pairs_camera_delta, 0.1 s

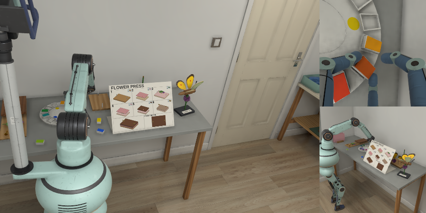R -622 -39 1906, -70 37 61, 11 -78 61, 42, tips 0 -31 146, 21 12 145, -27 16 147. Base. Camera 1113, 12 -84 -54

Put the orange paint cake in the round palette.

position x=+0 y=+3 z=+2 rotation rx=+0.1 ry=+0.0 rz=+0.0 grip=-15 thumb thumb_x=+0 thumb_y=+5 thumb_z=-1 index index_x=+0 index_y=+0 index_z=+0 middle middle_x=+4 middle_y=-6 middle_z=-1 | base forward=+0 left=+0 turn_left=+0.0
